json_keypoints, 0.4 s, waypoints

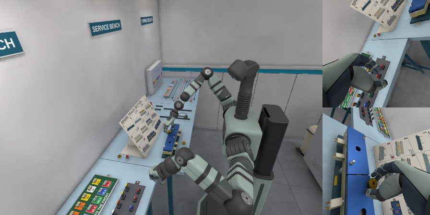R 484 -96 87, -1 0 -100, 70 71 -1, 30, tips 12 18 104, 20 60 105, 5 61 105, -8 34 55. L 428 374 152, 0 0 -100, -90 43 0, 24, tips 13 -21 104, 19 -57 105, 5 -57 105, -8 -34 55. Base. Camera 234 893 842, 26 -84 -48, -96 -26 -6
{"right": {"points": [485.5, -95.3, 206.9, 466.6, -113.7, 87.2, 501.6, -77.9, 86.7], "thumb": [12.4, 17.9, 104.5], "index": [19.9, 60.4, 105.3], "middle": [5.2, 60.7, 105.0], "ring": [-8.1, 33.6, 55.4]}, "left": {"points": [428.2, 373.9, 271.9, 408.2, 383.2, 151.9, 447.6, 364.4, 151.8], "thumb": [12.6, -21.1, 104.1], "index": [19.4, -57.3, 105.0], "middle": [4.7, -57.3, 105.0], "ring": [-8.1, -34.0, 55.1]}, "base": [0.0, 0.0, 0.000]}

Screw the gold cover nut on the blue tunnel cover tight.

{"right": {"points": [485.9, -96.4, 206.7, 489.5, -121.3, 86.8, 481.6, -72.3, 86.6], "thumb": [12.5, 17.5, 104.5], "index": [20.1, 60.0, 105.4], "middle": [5.2, 60.5, 105.0], "ring": [-8.1, 33.7, 55.7]}, "left": {"points": [428.9, 373.3, 271.7, 408.7, 382.8, 151.8, 448.3, 363.9, 151.7], "thumb": [12.5, -21.1, 104.1], "middle": [4.7, -57.3, 104.4], "ring": [-8.1, -33.9, 54.6]}}
